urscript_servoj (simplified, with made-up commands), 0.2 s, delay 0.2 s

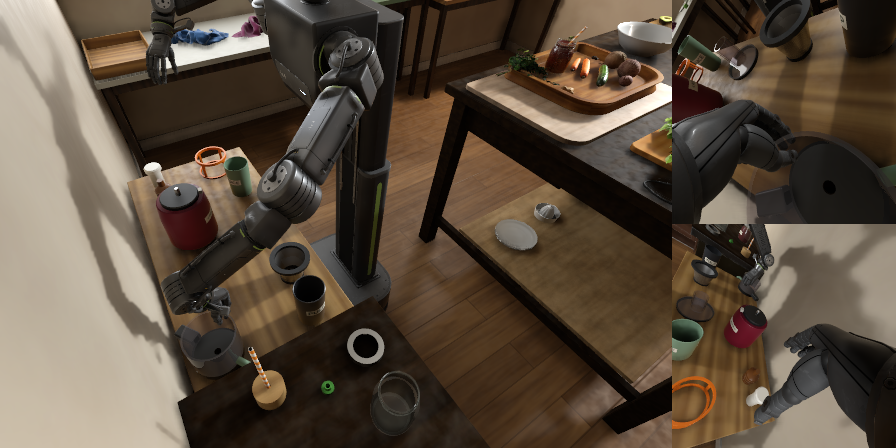R joints 72 105 -81 112 131 -54 -64, 372 -400 368, 8 12 -99, 57 81 14, 81, tips 13 -10 103, 18 89 104, 3 90 105, -11 90 102, -24 88 86. L joints 65 34 -104 44 118 -69 -130, 513 314 77, 15 18 -97, 62 74 24, 6, tips 13 -29 104, 20 -49 105, 5 -47 105, -8 -33 56, -18 -33 50. Torso joints 835. Base. Camera 501 835 887, -35 -58 -73, -86 51 0
right: servoj([1.2646, 1.8334, -1.4140, 1.9609, 2.2891, -0.9450, -1.1121])
right: rq_move(0)
right: set_thumb([0.013, -0.010, 0.103])
right: set_index([0.018, 0.089, 0.104])
right: set_middle([0.003, 0.090, 0.105])
right: set_ring([-0.011, 0.090, 0.102])
right: set_little([-0.024, 0.088, 0.086])
left: servoj([1.1328, 0.6002, -1.8183, 0.7609, 2.0528, -1.2000, -2.2727])
left: rq_move(235)
left: set_thumb([0.013, -0.029, 0.104])
left: set_index([0.020, -0.049, 0.105])
left: set_middle([0.005, -0.047, 0.105])
left: set_ring([-0.008, -0.033, 0.056])
left: set_little([-0.018, -0.033, 0.050])
set_torso([0.835])
set_base([0.000, 0.000, 0.0000])

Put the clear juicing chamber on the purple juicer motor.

right: servoj([1.2643, 1.8330, -1.4135, 1.9610, 2.2882, -0.9452, -1.1109])
left: servoj([1.1325, 0.5995, -1.8181, 0.7593, 2.0530, -1.2004, -2.2735])
left: rq_move(255)
left: set_thumb([0.013, -0.034, 0.104])
left: set_index([0.020, -0.043, 0.105])
left: set_middle([0.005, -0.046, 0.105])
set_base([0.000, 0.000, 0.0003])
